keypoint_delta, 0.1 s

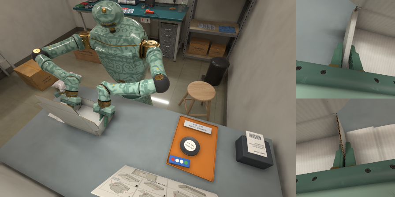R -502 703 490, -22 76 -61, -94 1 35, 2. L -274 698 419, -17 87 -46, -93 1 36, 16. Base. Camera 1534, -2 75 66, 100 3 0

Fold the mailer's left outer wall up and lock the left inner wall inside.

R502511503495499501503499498 L500500499505499499497499502 B500500500
